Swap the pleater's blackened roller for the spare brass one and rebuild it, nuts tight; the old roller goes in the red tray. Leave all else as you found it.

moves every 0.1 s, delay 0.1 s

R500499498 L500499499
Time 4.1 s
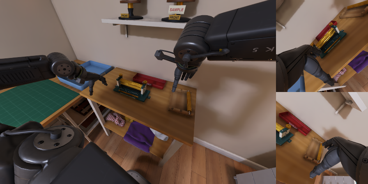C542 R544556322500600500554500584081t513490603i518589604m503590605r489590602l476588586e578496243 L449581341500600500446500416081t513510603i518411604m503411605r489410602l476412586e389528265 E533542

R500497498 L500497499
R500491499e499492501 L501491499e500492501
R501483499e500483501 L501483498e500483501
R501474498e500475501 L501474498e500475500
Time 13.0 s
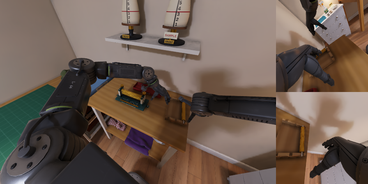C543 R579607314500600500585500553081t513490603i518589604m503590605r489590602l476588586e602527249 L536607342500600500405500531081t513510603i518411604m503411605r489410602l476412586e445549331 E533542

hold
L500499498
B501505501
B503514503
B506525505
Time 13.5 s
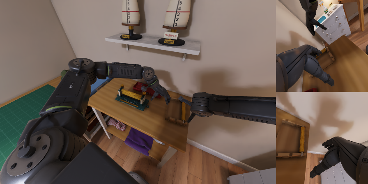C542 R579607314500600500584500553081t513490603i518589604m503590605r489590602l476588586e601527249 L536607342500600500405500531081t513510603i518411604m503411605r489410602l476412586e444549331 E533542

B509535506
B511543508
B512550510
B512556511
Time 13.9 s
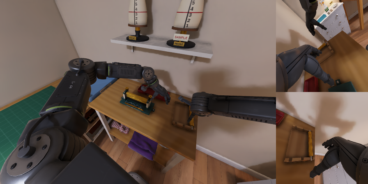C542 R579607314500600500584500554081t513490603i518589604m503590605r489590602l476588586e601527250 L536607342500600500405500531081t513510603i518411604m503411605r489410602l476412586e444549331 E533542

B513560511
B514561512
B514560512
B513557511
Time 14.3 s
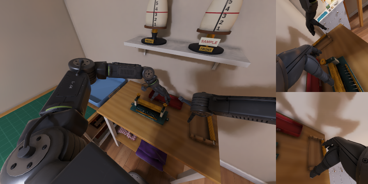C543 R579606314500600500584500553081t513490603i518589604m503590605r489590602l476588586e599527252 L537607342500600500405500531081t513510603i518411604m503411605r489410602l476412586e442549333 E533542

B513553510
B511547509
B509540508
B507531506
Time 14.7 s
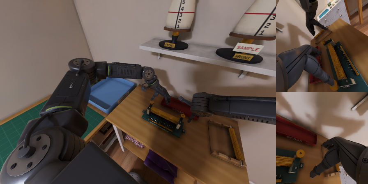C543 R579607313500600500585500553081t513490603i518589604m503590605r489590602l476588586e602527248 L537607341500600500405500531081t513510603i518411604m503411605r489410602l476412586e446549330 E533542

B505520504
B503510502
hold
hold
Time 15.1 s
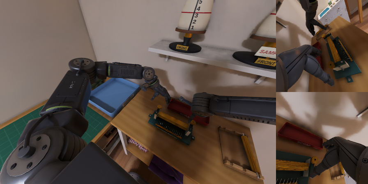C543 R580606313500600500585500553081t513490603i518589604m503590605r489590602l476588586e603527247 L537607341500600500405500531081t513510603i518411604m503411605r489410602l476412586e446549330 E533542

hold
hold
hold
hold
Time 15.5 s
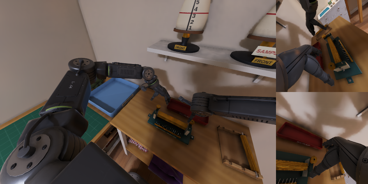C542 R579607314500600500584500553081t513490603i518589604m503590605r489590602l476588586e601527249 L536607342500600500405500531081t513510603i518411604m503411605r489410602l476412586e445549331 E533542

hold
hold
E496501
E476505
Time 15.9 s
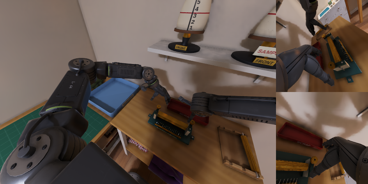C543 R579607314500600500584500553081t513490603i518589604m503590605r489590602l476588586e601527249 L536607341500600500405500531081t513510603i518411604m503411605r489410602l476412586e445549331 E533542

E445511
E414517
E397520
E400519
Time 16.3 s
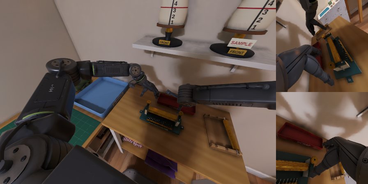C545 R561606327500600500573500568081t513490603i518589604m503590605r489590602l476588586e595526267 L514606346500600500401500512081t513510603i518411604m503411605r489410602l476412586e426548319 E522544

E424515
hold
hold
hold
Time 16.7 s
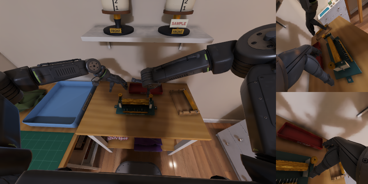C549 R521604342500600500544500590081t513490603i518589604m503590605r489590602l476588586e574524298 L470604343500600500403500477081t513510603i518411604m503411605r489410602l476412586e398546286 E501549

hold
hold
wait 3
Lr500506501l500501500
Li501500500m501500500r500528499l501515506
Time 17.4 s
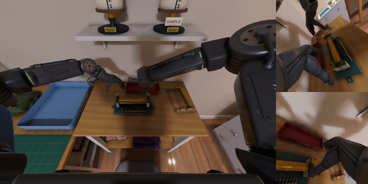C549 R518604342500600500542500591081t513490603i518589604m503590605r489590602l476588586e572524300 L468604342500600500403500474081t513510603i518411604m503411605r489410602l476412586e396546284 E500549

Li502500500r501552479l504541500
Lm502500500r502547457l506552478
Lr500526460l504536462
Lr500505476
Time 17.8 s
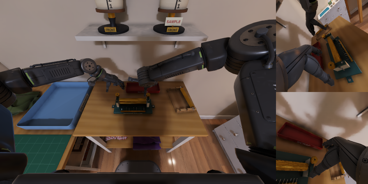C549 R518604342500600500542500591081t513490603i518589604m503590605r489590602l476588586e572524300 L468604342500600500403500474081t513510603i520411604m505411605r490466571l482463576e396546284 E500549

Lr500500492l500500485
Lr500499497l501500496
Lr500499498
Ri501500500r500495501l500499500 Ll501500498
Rm501500500r500472499l501485506 Lr501500499
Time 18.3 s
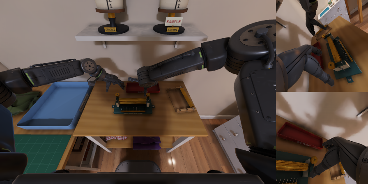C549 R518604342500600500542500591081t513490603i518589604m503590605r489590602l476588586e572524300 L468604342500600500403500474081t513511603i520411604m505411605r491466557l482467553e396546284 E500549

Ri502500500r501448478l504459500
Rm502500500r502454460l506448479 Ll500500498
Rr501475458l504464462
Rl501487466 Ll500500499
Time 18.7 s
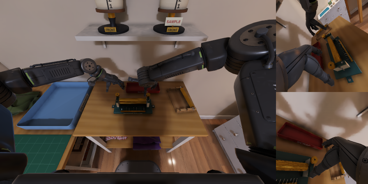C549 R518604342500600500542500591081t513490603i520589604m505590605r491539581l481546585e572524300 L468604342500600500403500474081t513511603i520411604m505411605r492466556l482467551e396546284 E500549

Rl500500484
Rr500501497l500500495
R501503498t500505501i500492501m500495500r500500498l501500498 L501502499t500495501i500508501m500505500
R503509498t500510501i500487501m500489500e493499501 L502509498t500490501i500513501m500511500
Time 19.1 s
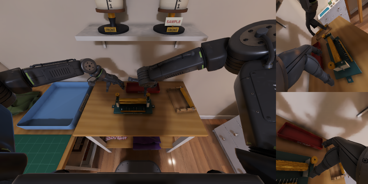C549 R518604342500600500542500591081t513489603i520589604m505590605r492534557l482533552e572524300 L468604342500600500403500474081t513511603i520411604m505411605r492466556l482467550e396546284 E500549

R504517497t500512501i500487500m500488500e490500502 L503517497t500489501i500513500m500512500
R505524497t500513500i500489500m500488500l500500499e491505504 L504524497t500487500i500511500m500512500
R504526496t500512500i500494500m500488500e494511505 L503525497t500488500i500506500m500512500
R503523497t500505500i500495500m500493500 L502522498t500494500i500505500m500507500
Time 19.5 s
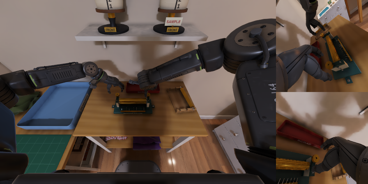C549 R519609342500600500542500591060t513502605i520573605m505577605r492533555l482533550e570524300 L468609342500600500403500474061t513498605i520427605m505424605r492466556l482467550e397548285 E500549

R502516498t500506500i500495500m500495500 L501516498t500495500i500505500m500505500
R501508499500501500500t500506500i500497500 Lt500495500i500503500
Rt501522497i499490499m500490498r500501498l500500499 Lt501478497i500510499m500510498r500500498l500500499
Rt500501500i500499500m500499500r500501500l501500500 Lt500498500i500501500m500501500r499500500l501500500
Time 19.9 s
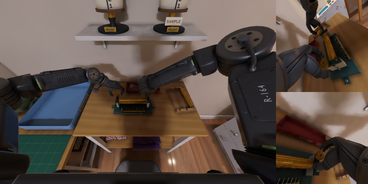C549 R520615341500600500542500591044t513511605i520567605m505568605r492533555l482533550e569527302 L469615342500600500403500474045t513490605i520433605m505432605r492466556l482467550e397551285 E500549

Rm500501500r500500501 Lm500499500l500500501
Rl500500501 Lr500500501l500500501
Rt500501500i500498500m500498500 Lt500499500i500502500m500502500
Rt500505500i500495500m500495500 Lt500495500i500505500m500505500
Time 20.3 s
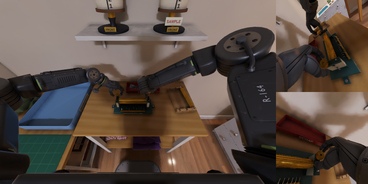C549 R520615341500600500543500590041t513513605i520566605m505567605r492534556l482533550e569528302 L469615342500600500403500474040t513487605i520434605m505434605r491467556l482467550e397551285 E500549

Rt500506500
Rt500505500i500495500m500495500 Lt500495500i500505500m500505500
Rt500504500i500495500m500496500 Lt500496500i500505500m500504500
Rt500504500i500495500m500495500 Lt500496500i500505500m500504500
